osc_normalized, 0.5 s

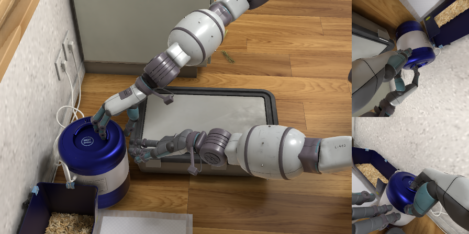R 846 -560 250, 26 -3 -97, 88 -39 25, 53, tips 19 23 153, 28 95 155, 6 97 153. L 829 -475 321, 49 -76 43, -2 48 88, 35, tips 72 -128 91, 40 -178 118, 6 -190 126. Camera 1369 351 1396, -45 -53 -72, -76 65 -1

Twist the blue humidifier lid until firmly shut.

[0.001, -0.014, 0.008, 0.003, -0.020, 0.129, 0.37, 0.000, 0.000, 0.000, 0.000, 0.000, 0.000, 0.000, 0.000, 0.000, -0.001, 0.046, -0.010, 0.000, 0.000, 0.000, 0.41, 0.000, 0.000, 0.000, 0.000, 0.000, 0.000, 0.000, 0.000, 0.000]
